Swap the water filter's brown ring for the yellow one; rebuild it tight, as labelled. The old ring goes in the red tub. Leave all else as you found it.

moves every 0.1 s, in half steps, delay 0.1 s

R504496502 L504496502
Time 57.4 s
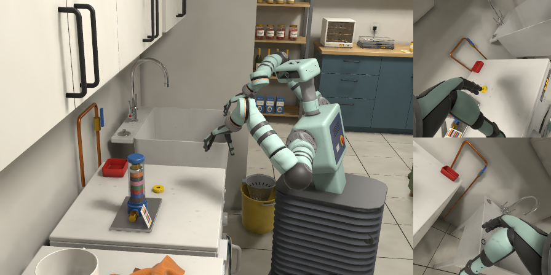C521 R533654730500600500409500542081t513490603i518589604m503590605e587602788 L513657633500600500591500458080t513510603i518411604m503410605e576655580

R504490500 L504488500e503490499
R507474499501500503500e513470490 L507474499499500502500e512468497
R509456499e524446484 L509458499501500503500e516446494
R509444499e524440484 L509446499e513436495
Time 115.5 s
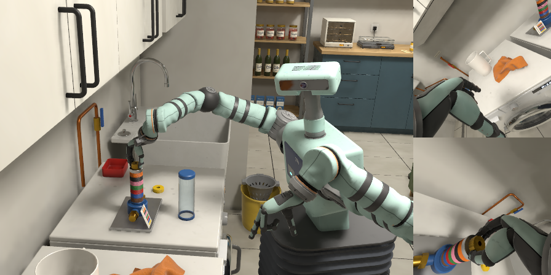C521 R441657599500600500421500561025t513518604i520555606m506557605e501611645 L539640470500600500599500516061t513510603i513411604m505463563e625632462

R503498499500392500500t500510498i499493498m500496498
R501498498500392500500t500510498i499491498m499496499
R502498501498392499500t500510498m499495499
R502496501498392499500t501512498i499491498
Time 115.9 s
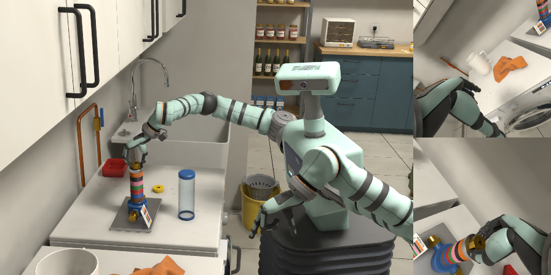C521 R441657598501600500404501474022t512521604i520556606m505555605e501624669 L539640470500600500599500516061t513510603i513411604m505463563e625632462

R502498501500392500500t501513497i499490497m500494498
R504498502498394499500t501515496i499489497m500493498
R504498502498394499500t501516496i499488497
R504498502500392500500
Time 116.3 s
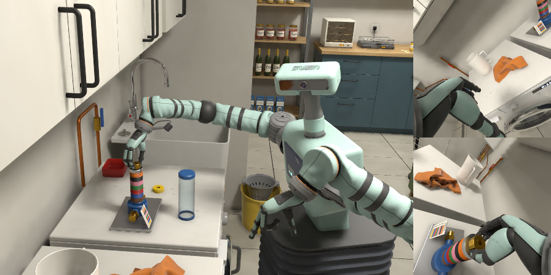C521 R441657598501600500444501417021t512521604i520555606m505554605e500631671 L539640469500600500599500516061t513510603i513411604m505463563e625632462

R504498502500396500500
R504498502500402500500
R506500502499422502500
R506500502499462502500
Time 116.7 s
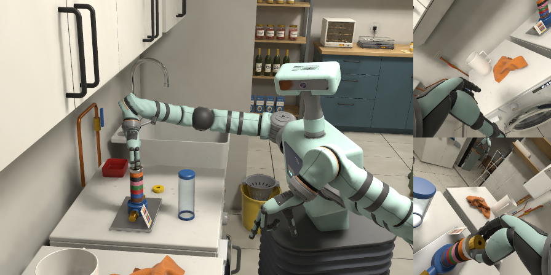C521 R441656598501600499522499402021t512521604i520555606m505554605e497632650 L539640469500600500599500516061t513510603i513411604m505463563e625632462

R505498504502490501500
hold
hold
R503498503500500500500
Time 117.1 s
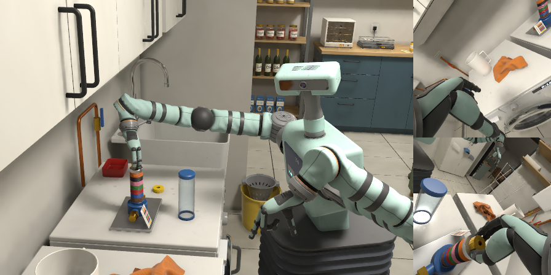C521 R441656598501600500527499404021t511520604i520554606m505553605e497631647 L539640469500600500599500516061t513510603i513411604m505463563e625632462

Rt504517496
hold
hold
R503498503500500500500
hold
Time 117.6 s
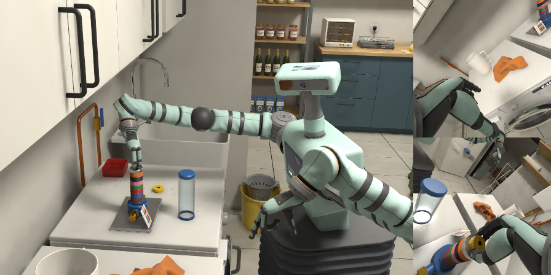C521 R441656597501600499527499404021t512520604i520554606m505553605e497630647 L539640469500600500599500516061t513510603i513411604m505463563e625632462

hold
hold
R505498504t503513497i498492497m500495498
R504500506502506501500t501504499i499497499m500498499
R502498505502540501500t500499500i500501500m500501500
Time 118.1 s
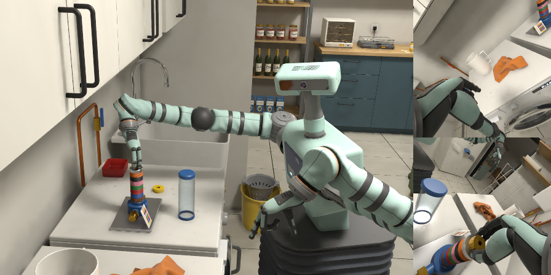C521 R441656598501600500527500404021t512520604i520555606m505554605e497631647 L539640469500600500599500516061t513510603i513411604m505463563e625632462

R502498505500576500500m500501500
R501498507499596502500t500498500i500502500m500502500
R502498505499604502500t501498500i500502500m500502500
R501498503497608501500t501495500i500507500m500506500
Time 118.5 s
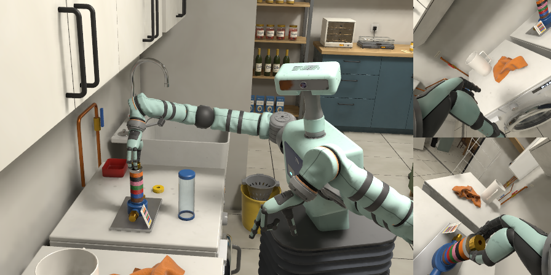C521 R441656598500600501470501405027t511518604i521557606m505557605e498634664 L539639470500600500599500516061t513510603i513411604m505463563e625632462

R501498503497610501500t501496500i499508499m500507499
R501498503497610501500t501498500
R501496503497608501500t501500500i500502499m500503500
R502496501500608500500i500499500m500500501
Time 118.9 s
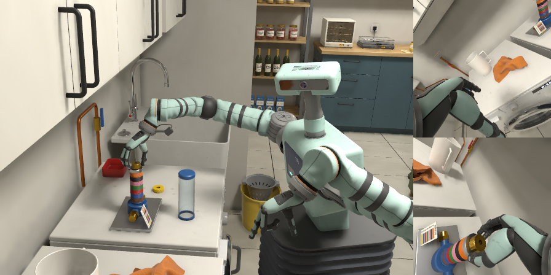C521 R441657598501600500409501458037t512514604i520565605m505564605e501627672 L539640469500600500599500516061t513510603i513411604m505463563e625632462

R504496502500610500500t500501500
R503496503500610500500
R503496503500610500500t500501500m500498500
R503496503502610501500t500505500i500495500m500494500
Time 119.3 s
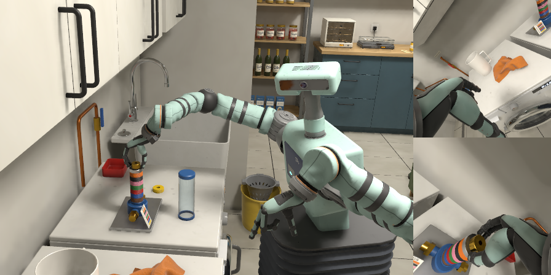C521 R441657599501600499412501548035t513515604i520563605m505563606e500614653 L539640469500600500599500516061t513510603i513411604m505463563e625632462

R506496502502608501500
R506494500500574500500t500505500i500495500m500494500
R504496502500526500500t501499500i500495500m500494500
R500498504500472500500i500495500m500499499
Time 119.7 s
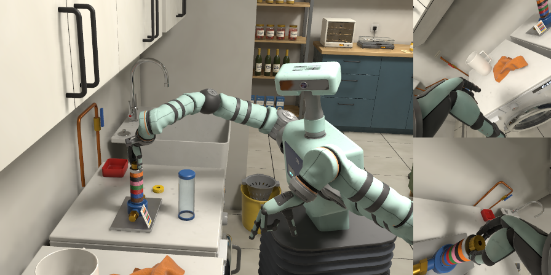C521 R441656598500600500449500586026t512518605i520557605m505556606e502611637 L539640469500600500599500516061t513510603i513411604m505463563e625632462

R500500504500424500500i500495500
R501498503500398500500i500495500
R502498501498392499500t500505499i500499499m500498499
R503498499498392499500t501511498i499496498m500494498
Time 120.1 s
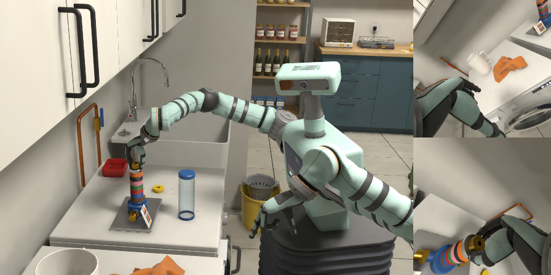C521 R441657599500600500410500544027t512516605i520555606m505557605e500613651 L539639470500600500599500516061t513510603i513411604m505463563e625632462

R503496499500392500500t501517496i499492497m500491497
R502496501500392500500i499491497m500493498
R501496503498392499500t500515496i499492498m500493498
R501496503498392499500
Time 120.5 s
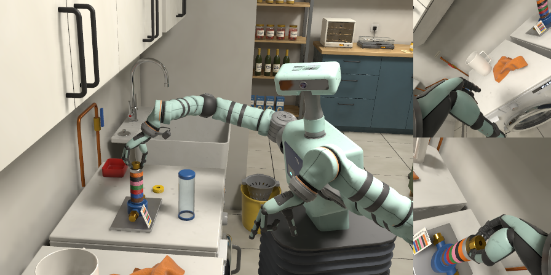C521 R441657598500600501407501464022t514520604i520554605m505554604e500624669 L539640469500600500599500516061t513510603i513411604m505463563e625632462

R501496503498392499500
R501498503498392499500
R501498503498392499500
R503498503498396499500
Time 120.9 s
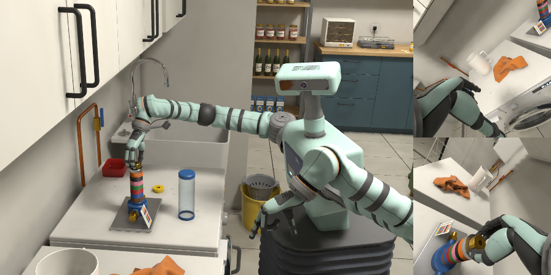C521 R441657598500600501462501408022t515520604i520555605m505554605e499633669 L539640469500600500599500516061t513510603i513411604m505463563e625632462

R503498503499402497500t498514497i498491498
R504498502501422498500t499508499i499495499m500496499
R504498502500458500500t500501500i500499500m500499500
R503498503500502500500t500499500i500501500m500501500
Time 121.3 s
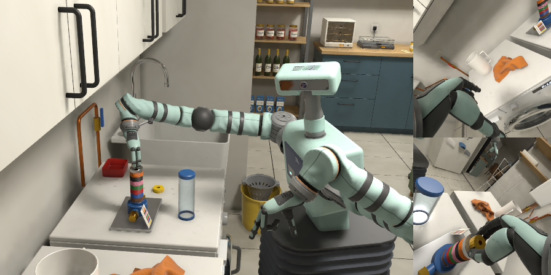C521 R441656598500600500524500403023t515520604i520555606m505555605e497632650 L539640469500600500599500516061t513510603i513411604m505463563e625632462

R500498504500552500500t500499500i500502500m500502500e501530565
R502498505500586500500t500498500i500502500m500502500
R502498505500600500500t500497500i500502500m500502500
R503498503498606499500i500503499m500504499
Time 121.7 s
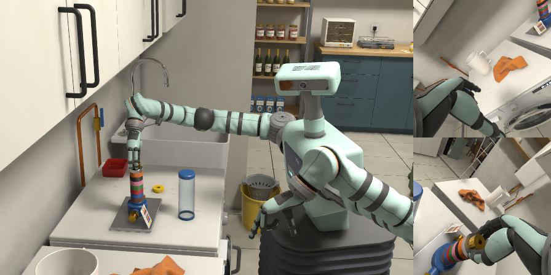C521 R441657598500600501472501404029t515517604i521559606m505558605e498635665 L539639470500600500599500516061t513510603i513411604m505463563e625632462

R504496502497608501500
R502496501497608501500i500503500
R502498501498608499500t499500500i500503500m500502501
R502498501498610499500i499502500m500502501
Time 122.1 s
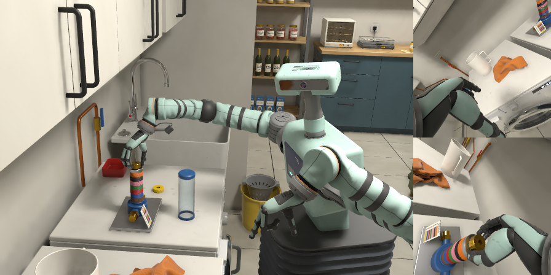C521 R441657598501600500415501447033t515516604i521562605m505561604e500630672 L539639469500600500599500516061t513510603i513411604m505463563e625632462

R501496503498610499500t498500500
R503496503500610500500
R503496503502610501500
R504496502502610501500t500504500i500497500m500497500
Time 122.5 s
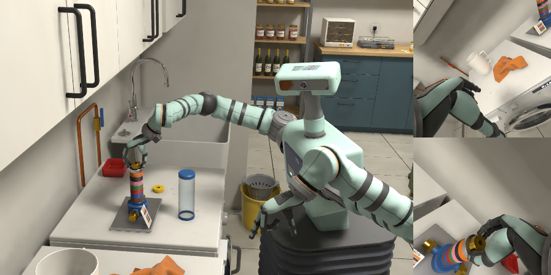C521 R441657599501600499404501527035t513516604i520563605m505563605e500620661 L539640469500600500599500516061t513510603i513411604m505463563e625632462

R504496502500610500500t500505500i500496500m500495500
R506496502500598500500t500505500i500496500
R506496502502556501500t500499500i500496500m500495500
R503496503500504500500i500496500m500501500
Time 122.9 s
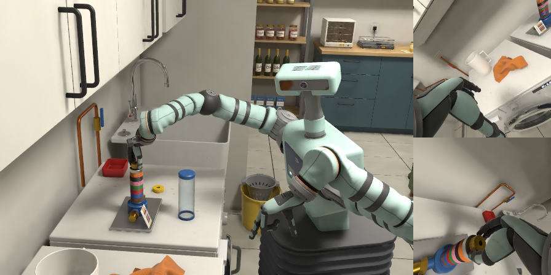C521 R441657598500600500447500585028t512519605i520559605m505559605e501612639 L539640469500600500599500516061t513510603i513411604m505463563e625632462

R501498503500450500500i500496500
R501498503500410500500i500496500m500501500
R503496503498396499500t500504500i500499500m500498500
R502496501498394499500t500508499i500498499m500495499
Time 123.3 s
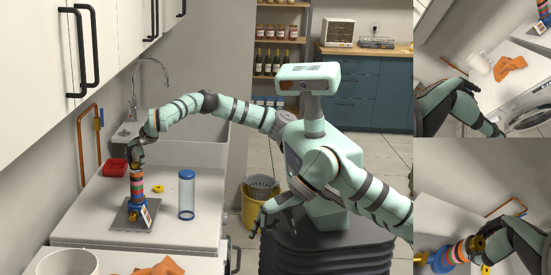C521 R441657599500600500416500554029t513516605i520556605m505560605e500614648 L539640470500600500599500516061t513510603i513411604m505463563e625632462

R500498500500392500500t500508499
R500498500500392500500t500508498i499495499m500495499
R501496503498392499500t500509498i499494499
R501496503498392499500t500510498m500496499
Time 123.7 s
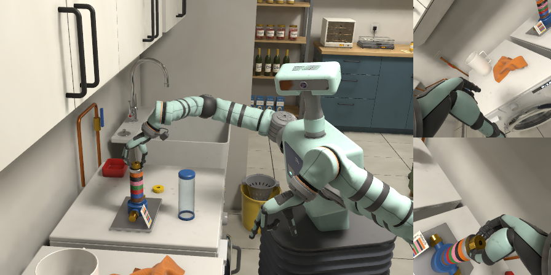C521 R441657598501600501406501466023t513520604i520556605m505556605e500627669 L539640469500600500599500516061t513510603i513411604m505463563e625632462

R502498501498392499500t500511497i499493498m500495498
R501498503498392499500t500512497i499492498m500495498
R501498503498392499500t500513497i499491498m500494498
R502498501498394499500t500514497
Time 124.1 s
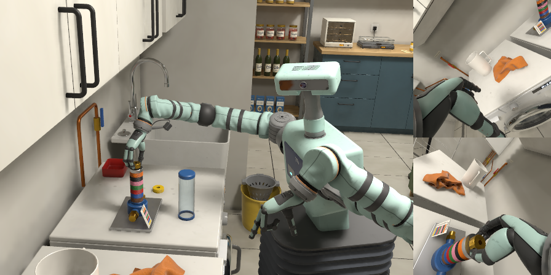C521 R441657598500600501460501408022t513521604i520556605m505555605e499635667 L539640469500600500599500516061t513510603i513411604m505463563e625632462

R504498502498396499500t500515496i499490497m500494498
R504498502501404498500
R504498502500438500500
hold
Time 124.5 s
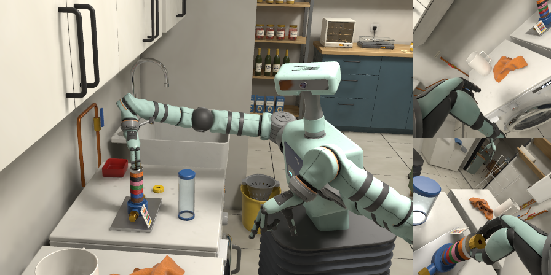C521 R441656598500600500522500402021t513521604i521556605m505555605e496633652 L539640469500600500599500516061t513510603i513411604m505463563e625632462

hold
Rt500510497i498492498m500496498
Rt500508498i499494499m500497499
R503498503500498500500t500503500i500498500m500499500
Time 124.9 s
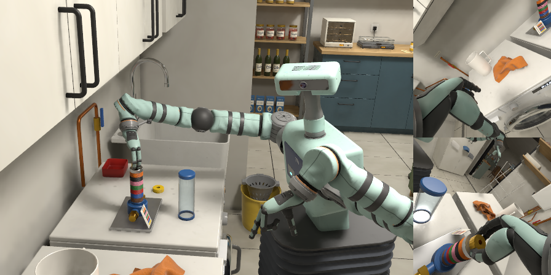C521 R441656598500600500526500403022t513521604i520556605m505555605e496632648 L539640469500600500599500516061t513510603i513411604m505463563e625632462

R503498503500500500500t501500500i501500500m500500501
R503498503500532500500t500499500i500501500m500501500
R503498503500568500500t500499500i500502500m500502500
R502498505500590500500t500498500i500503500m500503500
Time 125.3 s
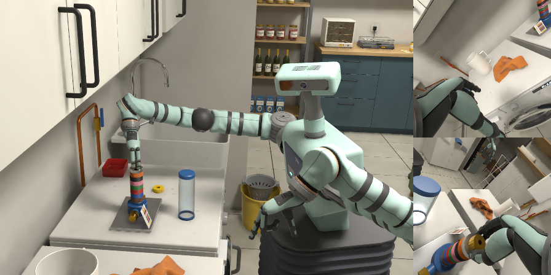C521 R441656598500600501501501400025t513519604i521557606m505556605e497635657 L539640469500600500599500516061t513510603i513411604m505463563e625632462

R502498505498602499500t500496500i500506500m500506500
R503498503497608501500t500496500i499506500m500505500
R504498502499608502500t500498500m500504500
R502496501498608499500i499501500m500503500
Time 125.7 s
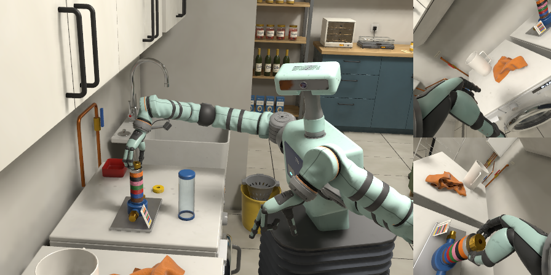C521 R441657598500600501437501423034t513516604i521563606m505562605e500634670 L539639470500600500599500516061t513510603i513411604m505463563e625632462

R502496501498608499500
R501496503499608502500
R503496503499610502500
R504496502500610500500m500499500
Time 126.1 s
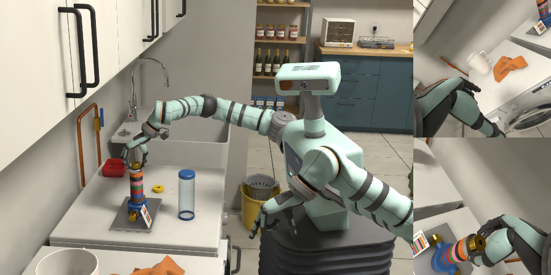C521 R441657598500600500400500494036t513515604i520564606m505564605e500624668 L539640469500600500599500516061t513510603i513411604m505463563e625632462

R504496502500610500500
R504496502500610500500t500505500i500494500m500495500
R504496502501610498500m500495500
R504496502503584499500t500505500i500494500m500495500
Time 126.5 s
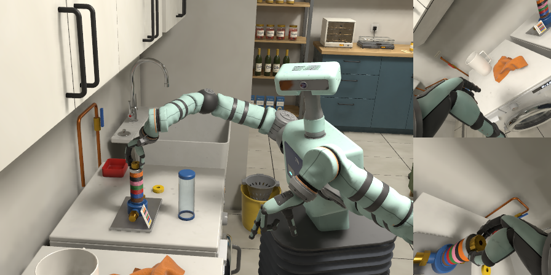C521 R441657599500600499428501570031t512517605i520561606m505561605e500614649 L539640469500600500599500516061t513510603i513411604m505463563e625632462

R504496502502536501500t501500500i500494500m500495500
R503496503500482500500i500494500m499500500
R502498505498432499500t501503499i500498499m500498499
R503498503498402499500t501509498i499496498m500497498
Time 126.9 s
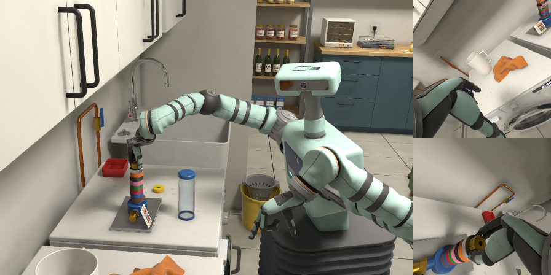C521 R441657599500600500437500578027t513517605i520556606m505558605e501612639 L539640469500600500599500516061t513510603i513411604m505463563e625632462

R502498501498392499500m500497499
R502498501500392500500
R500496500500392500500t500507499i500495499m500498500
R500496500498392499500t500508499i500494499
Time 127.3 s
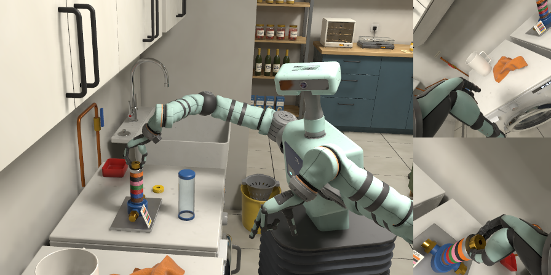C521 R441657598500600501400500509023t514520604i520556605m505556604e499619661 L539640470500600500599500516061t513510603i513411604m505463563e625632462

R502498501498392499500t500509498m500497499
R502498501498392499500t500511498i499493499m500496499
R502498501498392499500t501512497i499492498
R502498501499392502500t501513497i499491497m500495498
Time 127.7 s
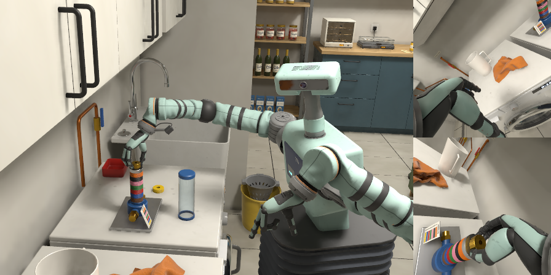C521 R441657598501600500426501433022t513521604i520556606m505555605e500630671 L539639470500600500599500516061t513510603i513411604m505463563e625632462

R502498501499392502500t501515496i499490497m500494498
R504498502500396500500
R504498502500400500500t502516496i498490497m500494498
R504498502500416500500t501511498i499493499m500496499
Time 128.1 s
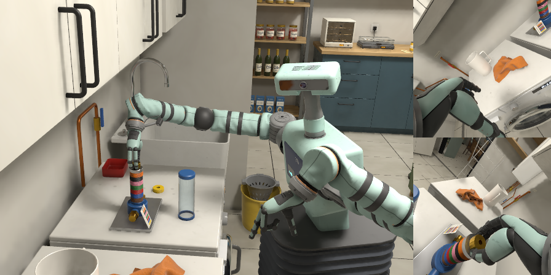C521 R441657598501600500496500400021t513521604i521556605m505555604e497635662 L539640469500600500599500516061t513510603i513411604m505463563e625632462

R506498502501452503500t500502500i500498500m500499500
R506498502501494503500t500499500i500501500m500501500
R502498505502544501500t500499500i500502500m500502500
R501498507502580501500t500499500i500503500m500503500
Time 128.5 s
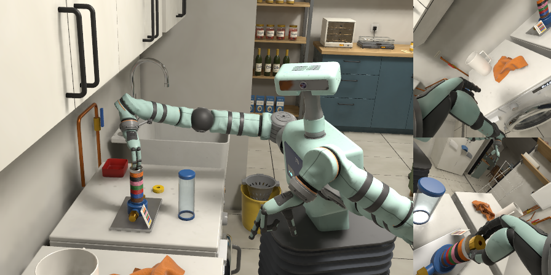C521 R441656598500600500512500401025t513519605i520557606m505556605e497634654 L539640469500600500599500516061t513510603i513411604m505463563e625632462

R502498505500598500500t500498500i500503500m500503500
R501498503500606500500t500496500i500507500m500506500
R501498503499610502500t500497500i499506499m500506500
R502496501499610502500
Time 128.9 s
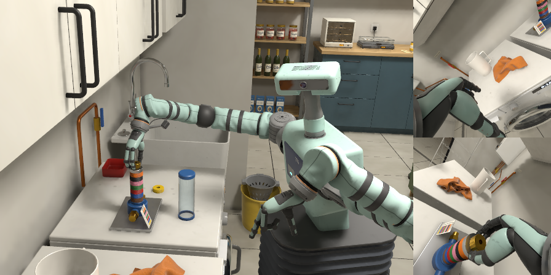C521 R441657598501600501447502415033t512516605i521562606m505561605e499635668 L539639470500600500599500516061t513510603i513411604m505463563e625632462

R504496502497608501500i500501500m500501501
R503496503497608501500i500499500
R503496503497610501500e497444451
R501496503500610500500
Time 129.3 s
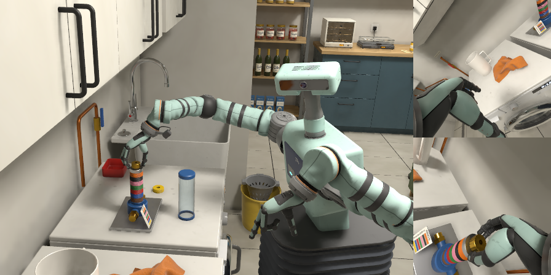C521 R441657598501600500402501481036t512515605i520564605m505563606e500625669 L539640469500600500599500516061t513510603i513411604m505463563e625632462

R501496503500608500500
R504498502500610500500t500503500i500498500m500497499
R506498502502610501500t500506500i500496500m500494499
R506496502503604499500i500496500
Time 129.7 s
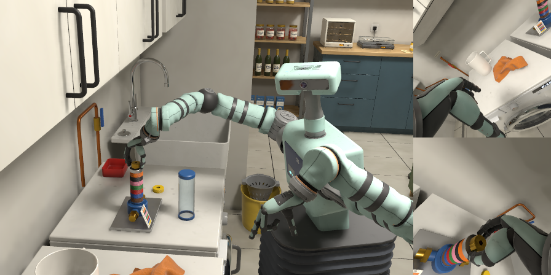C521 R441657599500600499420501560033t512516605i520562605m505561605e500614652 L539640469500600500599500516061t513510603i513411604m505463563e625632462

R504494502500566500500t501500500i500496500m500495500
R502496501500516500500i500496500m500501500
R503498503500460500500i500496500m500502500
R503498503500416500500i500496500
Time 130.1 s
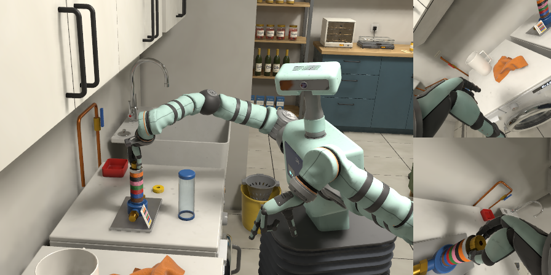C521 R441657598500600500444500583027t513517605i520557605m505558605e502611637 L539640469500600500599500516061t513510603i513411604m505463563e625632462

R503496503498396499500t500502500i500501500m500500501
R501498503498392499500t500508498i500498499m500497499
R500498500500392500500t500511498i499496499m500495499
R501496498500392500500t500511498i499494499m500495499
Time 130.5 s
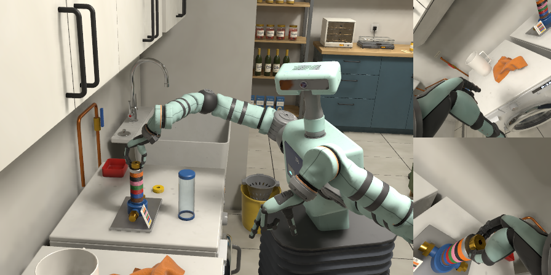C521 R441657598500600500401500510024t514520604i520556605m505557605e500620662 L539639470500600500599500516061t513510603i513411604m505463563e625632462

R501496503498392499500t500511498m500496499
R500498504498392499500t500512497i499494498m500495498
R500498504498392499500t500513497i499493498m500494498
R501498503498394499500t499514496i499492498m500493498
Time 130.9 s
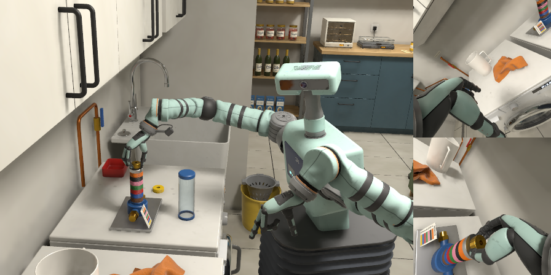C521 R441657598500600501418501442022t515521604i520556605m506556605e501628671 L539640469500600500599500516061t513510603i513411604m505463563e625632462

R499498502498394499500t498515496
R501498503499392497500
R502498501499396497500
R502498501498404499500
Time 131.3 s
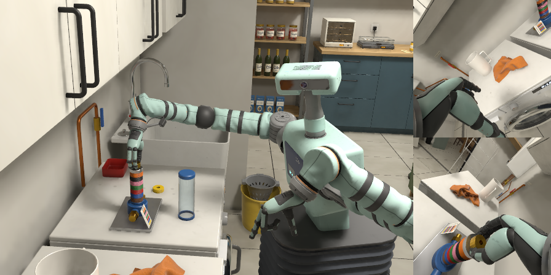C521 R441656598500600501494501400022t515521604i520556605m506556605e497634660 L539640469500600500599500516061t513510603i513411604m505463563e625632462

R502498501500430500500
R502500501500468500500
R504500502
hold
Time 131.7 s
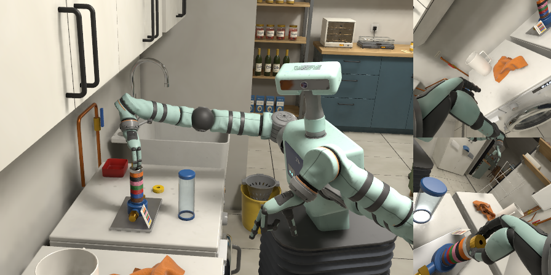C521 R441656598499600500526500403022t515521604i520556605m506556605e497631648 L539640469500600500599500516061t513510603i513411604m505463563e625632462

Rt497515496
R502498501501498498500t499507498i500496499m500497499
R502498501501496498500t501500500i500501500m500500501
R502498501500522500500t500499500m500501500
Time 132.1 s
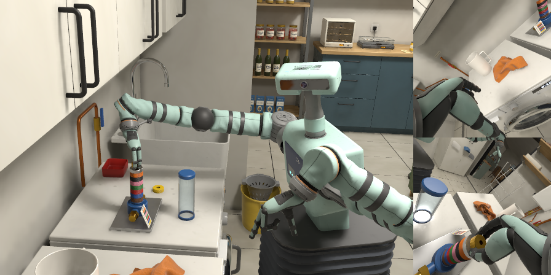C521 R441656598500600500527500404023t515520604i520556605m506556605e497631647 L539640469500600500599500516061t513510603i513411604m505463563e625632462

R501498503500562500500t500499500i500502500m500502500
R502498505498590499500t499499500i500502500m500503500
R505496504498602499500t500497500i500503500m500504500
R506496502498608499500t499496500i499506500m500505500
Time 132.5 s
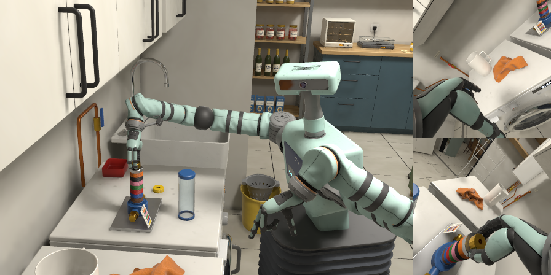C521 R441657598500600501477501403027t515519605i520559605m506559605e498635662 L539640470500600500599500516061t513510603i513411604m505463563e625632462

R504498500497608501500t498497500i499505500
R503498499497606501500i500502500
R502496501498608499500
R501496503498610499500
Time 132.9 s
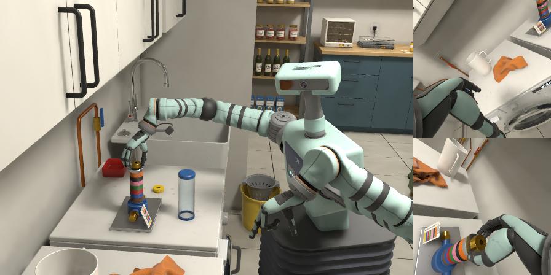C521 R441657598501600500413501450035t513516605i520563606m506563605e501629672 L539640469500600500599500516061t513510603i513411604m505463563e625632462

R501496503500610500500
R503496503500610500500e497444420
R504496502500608500500
R504496502502608501500t500505500i500495500m499495500
